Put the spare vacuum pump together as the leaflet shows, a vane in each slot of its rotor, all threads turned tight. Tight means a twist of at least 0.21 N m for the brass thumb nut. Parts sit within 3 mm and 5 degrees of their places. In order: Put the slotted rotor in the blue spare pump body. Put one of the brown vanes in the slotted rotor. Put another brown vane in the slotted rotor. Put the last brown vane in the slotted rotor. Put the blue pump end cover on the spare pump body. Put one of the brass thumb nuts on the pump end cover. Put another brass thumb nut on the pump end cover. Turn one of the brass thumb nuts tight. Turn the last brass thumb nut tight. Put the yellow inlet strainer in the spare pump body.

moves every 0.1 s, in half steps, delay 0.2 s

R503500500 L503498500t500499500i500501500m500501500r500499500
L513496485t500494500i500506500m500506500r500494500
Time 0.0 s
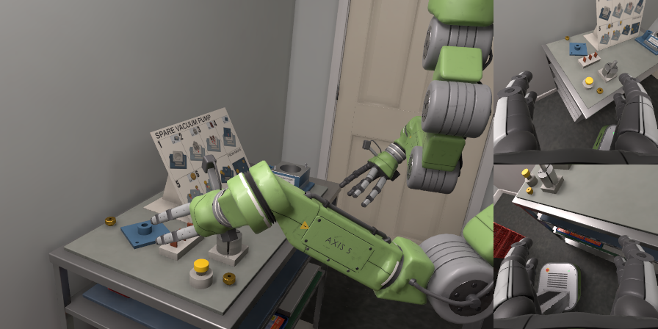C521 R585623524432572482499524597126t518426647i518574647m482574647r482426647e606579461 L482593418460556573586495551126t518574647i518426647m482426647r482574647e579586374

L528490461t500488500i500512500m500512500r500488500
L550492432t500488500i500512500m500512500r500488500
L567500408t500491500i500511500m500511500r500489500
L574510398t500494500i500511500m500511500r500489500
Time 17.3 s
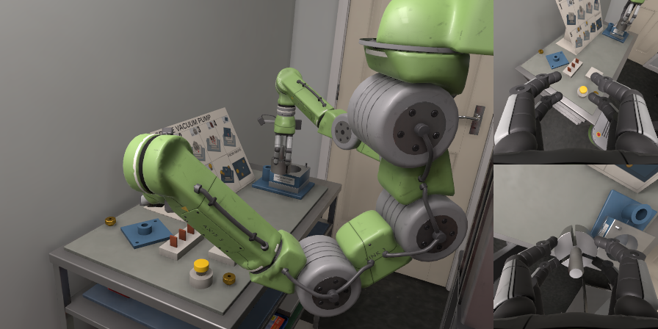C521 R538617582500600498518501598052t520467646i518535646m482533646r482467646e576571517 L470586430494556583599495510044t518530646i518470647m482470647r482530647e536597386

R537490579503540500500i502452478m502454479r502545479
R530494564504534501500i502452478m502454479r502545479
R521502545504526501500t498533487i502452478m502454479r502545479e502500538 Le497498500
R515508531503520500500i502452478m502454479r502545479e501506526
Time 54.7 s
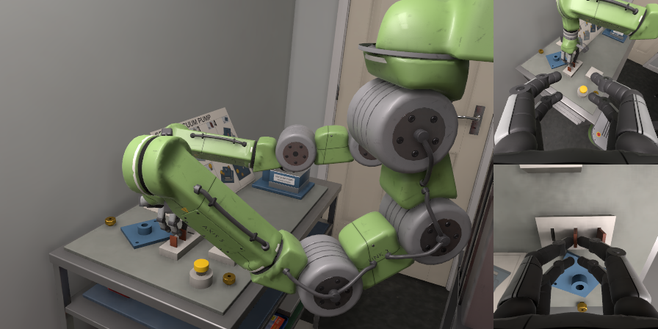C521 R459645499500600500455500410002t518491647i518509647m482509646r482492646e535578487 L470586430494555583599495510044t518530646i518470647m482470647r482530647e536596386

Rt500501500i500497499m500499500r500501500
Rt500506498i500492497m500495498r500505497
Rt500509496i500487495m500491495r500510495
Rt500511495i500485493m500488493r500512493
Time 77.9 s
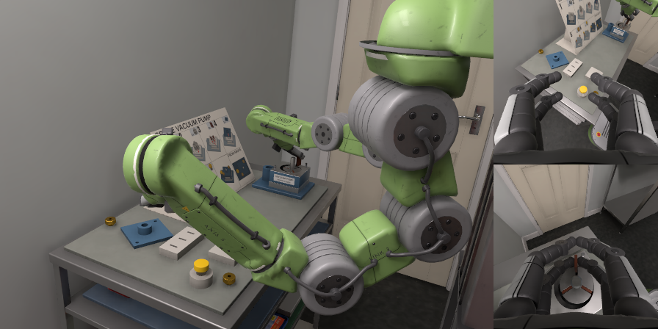C521 R556622609566558548559500420000t519494646i518507646m482509646r482491646e564577519 L471586430494556583599495510044t518530646i518470647m482470647r482530647e536596386

hold
R500502497499500502500
R498504496
R496504495499500502500t500502499
R496502495498500503500
hold
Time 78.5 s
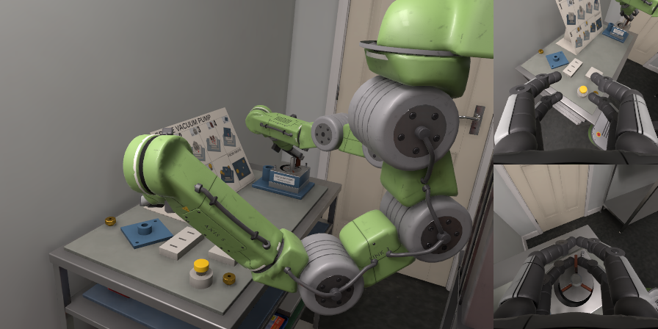C521 R556623608565558548559499420000t519495646i518507646m482509646r482491646e564577519 L471586430494556583599495510044t518530646i518470647m482470647r482530647e536596386

hold
hold
hold
R502498497498498499500t500503499
hold
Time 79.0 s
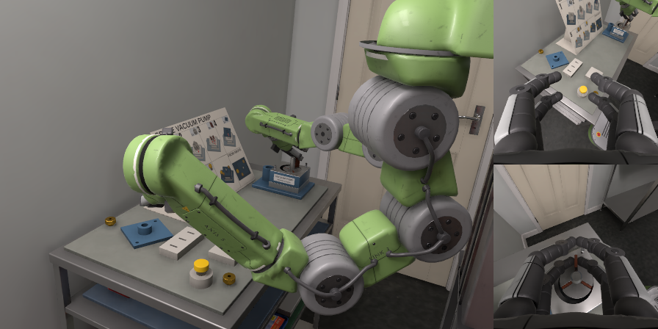C521 R555624608565560547559499420000t519494646i518507646m482509646r482491646e564576519 L471586430494556583599495510044t518530646i518470647m482470647r482530647e536596386

hold
Rt500502499
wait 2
R501500498
R501502498501500498500
R501508498
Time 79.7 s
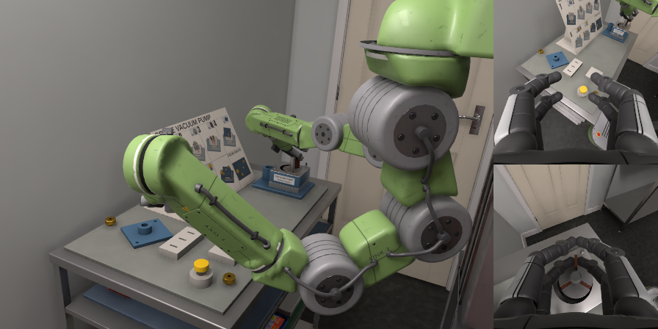C521 R555624608565560547560498420000t519494646i518507646m482509646r482491646e564576519 L471586430494556583599495510044t518530646i518470647m482470647r482530647e536596386

R501512498500500500500
R501516498499500502500t500503499
R501522498498500503500
R501524498496500505500
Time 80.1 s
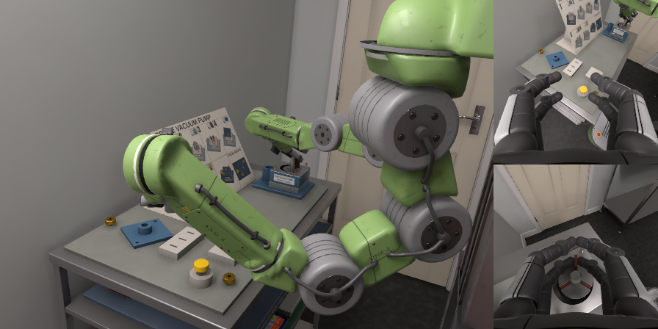C521 R555626608565559548560498420000t519494646i518507646m482509646r482491646e563577520 L471586430494556583599495510044t518530646i518470647m482470647r482530647e536596386

R501522498
Rt500502499
R500504497
R500498497500500503500
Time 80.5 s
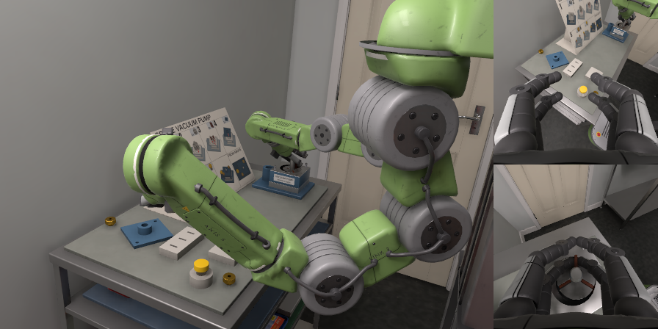C521 R555631608564562546560498420000t519495646i518508646m482509646r482491646e563578520 L471586430494556583599495510044t518530646i518470647m482470647r482530647e536596386

hold
hold
hold
hold
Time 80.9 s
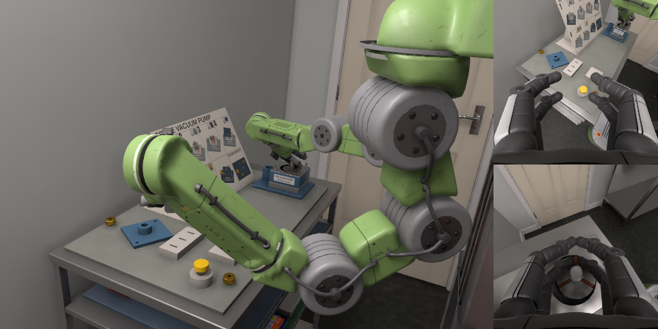C521 R555631608563562546560499420000t519495646i518508646m482509646r482491646e564578520 L471586430494556583599495510044t518530646i518470647m482470647r482530647e536596386

hold
Rt500501499i500498499m500497499r500504499
Rt500496500i500502500m500501500r500500499
Rt500492500i500506500m500505500r500496500
Rt500492500i500507500m500505500r500495500
Rt500494501i500505501m500505501r500495501
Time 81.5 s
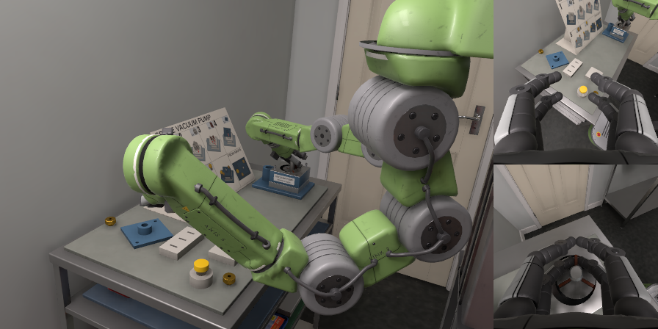C521 R555631608563562546560499420002t519491646i518509646m482510646r482490646e564578520 L471586430494556583599495510044t518530646i518470647m482470647r482530647e536596386

Ri500503501m500503501
Rm500501500
hold
hold
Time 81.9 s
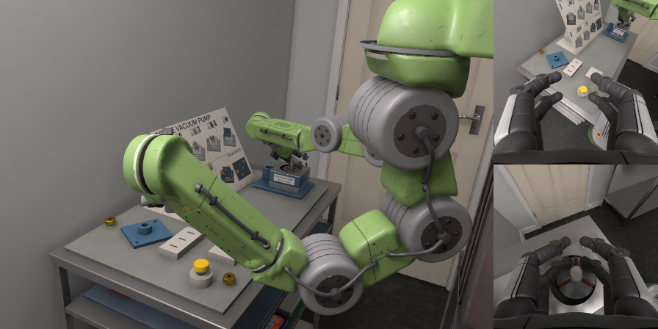C521 R555631608563562546560499420013t519485647i518514647m482514647r482486647e564578520 L471586430494556583599495510044t518530646i518470647m482470647r482530647e536596386

R501480498
R501460498
R501446498
R504444498502502504500t500498500i500503500m500503500r500498500
R506456502512514531500t500492500i500508500m500508500r500492500
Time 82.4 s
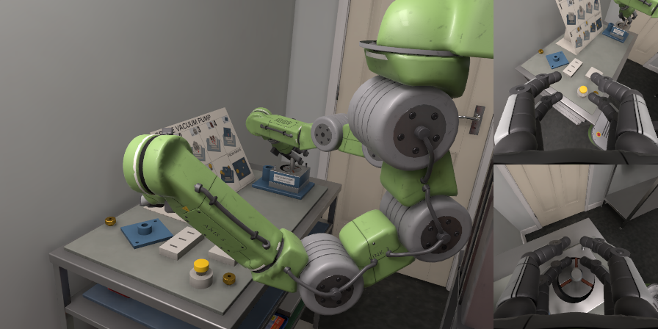C521 R555625608563562546560499420013t519485647i518514647m482514646r482485647e564576519 L471586430494556583599495510044t518530646i518470647m482470647r482530647e536596386

R511474508522528561500t500487500i500513500m500513500r500487500
R517486515524540582500
R520492517520548591500
R520496520512554593500
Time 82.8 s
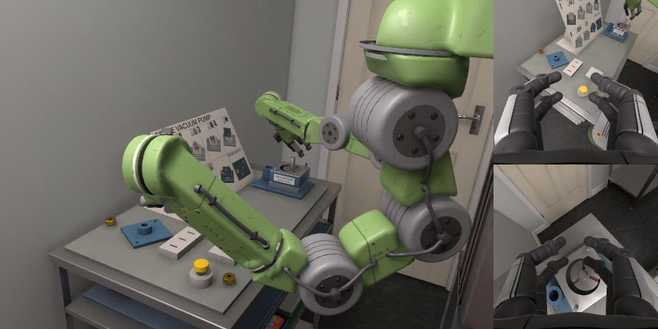C521 R556619610545577546540528413035t519474647i518525647m482525646r482475647e572575517 L470586430494556583599495510044t518530646i518470647m482470647r482530647e536596386

R519500519504558592500
R517502520494562590500m500501500
R517506517486564587500
R515510516476564584500
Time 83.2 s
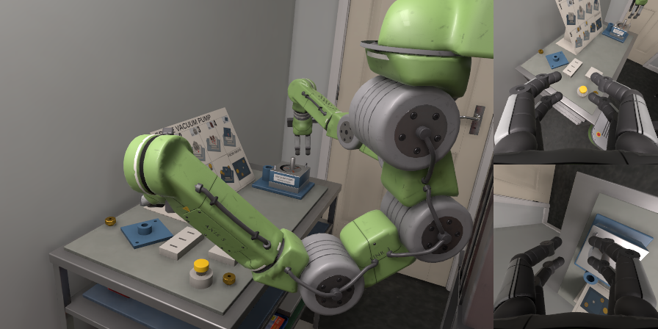C521 R558619614500593537469535412040t519472647i518528647m482528646r482472647e583574518 L471586430494556583599495510044t518530646i518470647m482470647r482530647e536596386

R515516511469560579500
R511514508465552568500
R509518501468542554500
R503524500480524530500
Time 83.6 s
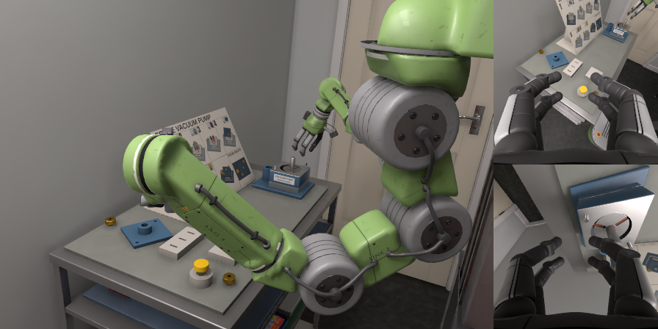C521 R560622616467591526430495429040t519472647i518528647m482528646r482472647e592571524 L471586430494556583599495510044t518530646i518470647m482470647r482530647e536596386

R501536496492508511500
R500534497
R501526496
R502514497
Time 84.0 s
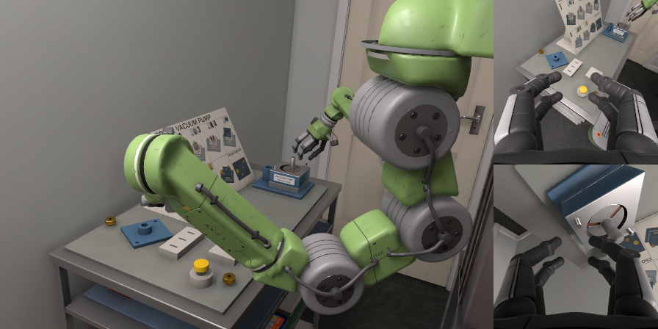C521 R560629617457588522424478438040t519472647i518528647m482528646r482472647e595573526 L471586430494556583599495510044t518530646i518470647m482470647r482530647e536596386

hold
R501498498
hold
R500500497
R497506498
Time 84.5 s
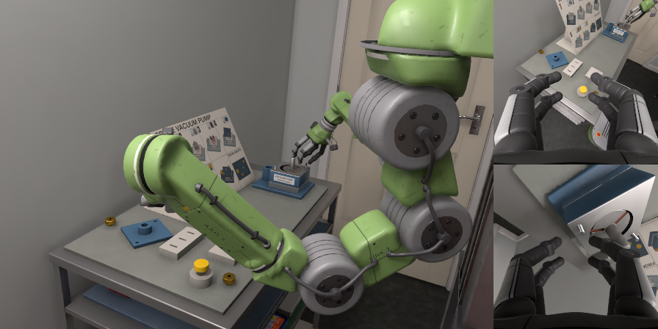C521 R560631616457588522425478438040t519472647i518528647m482528646r482472647e595574526 L471586430494556583599495510044t518530646i518470647m482470647r482530647e536596386

R497514498
R498514499502500501500
R500510497
hold
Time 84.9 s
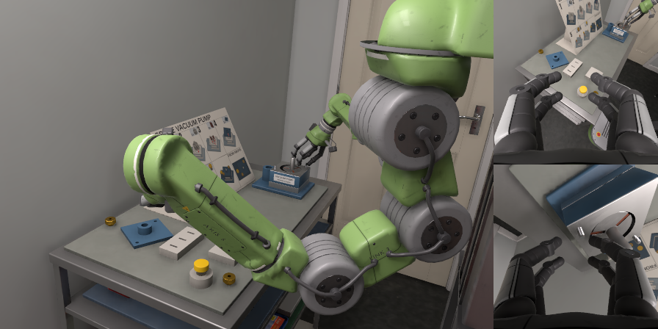C521 R559634617457587522425478438040t519472647i518528647m482528646r482472647e595575526 L471586430494556583599495510044t518530646i518470647m482470647r482530647e536596386

Re500512503
hold
hold
R502494497i500501500
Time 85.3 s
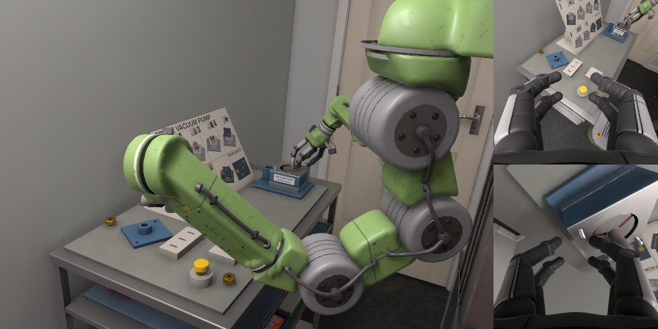C521 R559634617457587522425478438040t519472647i518528647m482528646r482472647e595576526 L471586430494556583599495510044t518530646i518470647m482470647r482530647e536596386

R504492495
R504496495
R502502497
hold
